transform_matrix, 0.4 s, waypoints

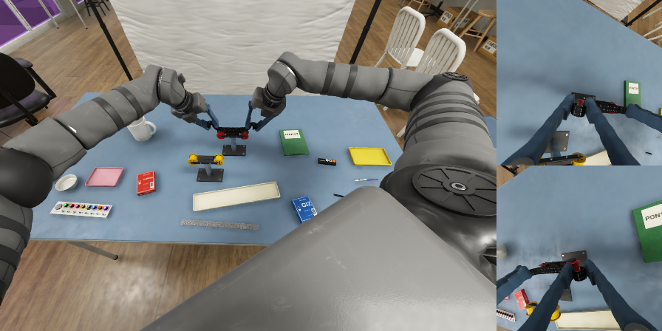R 542 -335 147, 37 15 -91, -49 -80 -34, 22. L 626 -203 149, 17 -47 -86, -51 -79 33, 20. Camera 83 -38 637, 51 -30 -81, -51 -86 0
right matrix: 0.786 -0.493 0.374 0.542 -0.576 -0.802 0.154 -0.335 0.224 -0.337 -0.915 0.147; gripper: 0.022
left matrix: 0.841 -0.512 0.172 0.626 -0.385 -0.792 -0.475 -0.203 0.380 0.333 -0.863 0.149; gripper: 0.020

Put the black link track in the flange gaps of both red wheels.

right matrix: 0.786 -0.493 0.373 0.542 -0.576 -0.802 0.155 -0.335 0.223 -0.337 -0.915 0.135; gripper: 0.018
left matrix: 0.841 -0.512 0.176 0.627 -0.384 -0.793 -0.473 -0.202 0.382 0.330 -0.863 0.138; gripper: 0.019
